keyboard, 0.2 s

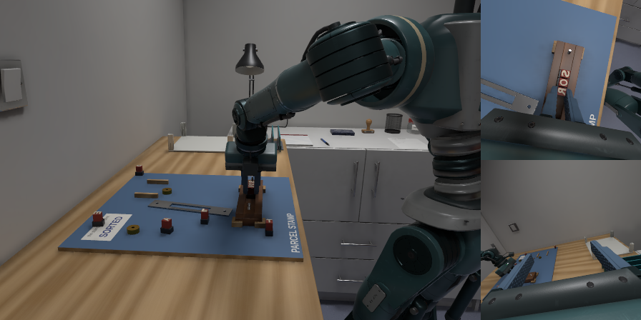R 295 45 1153, -100 7 -1, -1 4 100, 110. L 28 307 797, 2 92 39, 100 0 -7, 15. Base. Camera 363, 0 29 96, 100 -1 0

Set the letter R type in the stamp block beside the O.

L> r1 s1 z15
